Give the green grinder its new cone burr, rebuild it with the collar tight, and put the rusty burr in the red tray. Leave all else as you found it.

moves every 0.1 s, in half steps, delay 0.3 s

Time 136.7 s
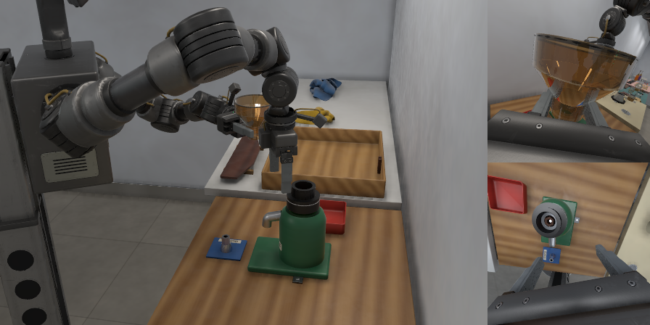C526 R519635506500600500514500401099e486548454 L508628568559500420420500441050e431651667

R529504520502512499500e512506530 L477500546
R513502507502504499500e504502511 L490500519
R504500498
hold
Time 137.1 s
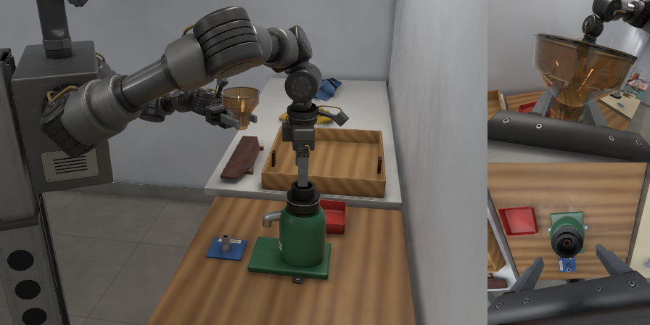C526 R531636515500600500495500400099e492550468 L499628586559500419419500441050e416648683

L500500500
hold
R500504500500492500500
R501514497500486500500
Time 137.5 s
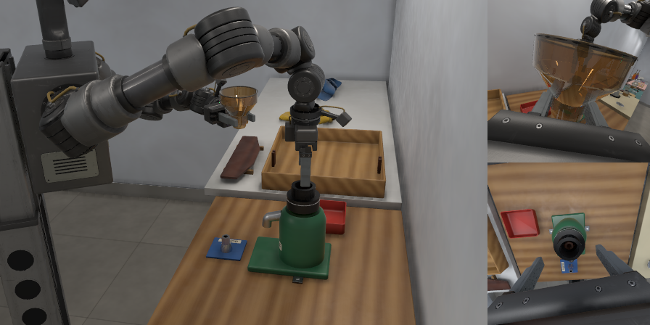C526 R532636515500600500494500400099e493550469 L498628587559500419419500441050e414647685

R500530496499482498500
R500546496499484498500e515532494
R499562498500490500500e521550493
R500568500
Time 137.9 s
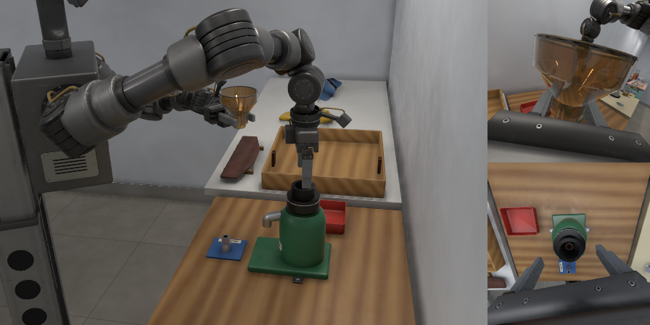C526 R532638515500600500501500400099e493551469 L498628587559500419419500441050e414647685

R500554500
R500532500500500500500
hold
R498502501
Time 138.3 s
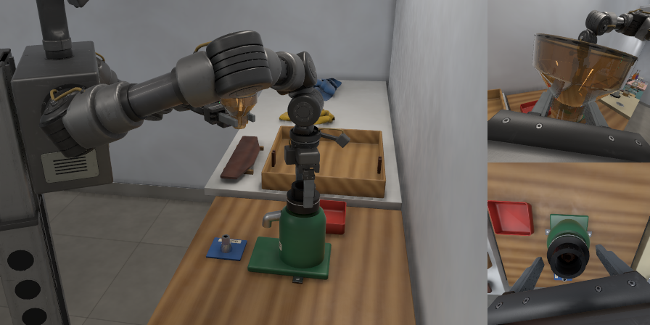C526 R532651514500600500507500400099e497559468 L498629587559500419419500441050e414647685

R498500501500500500467
hold
hold
R500500500
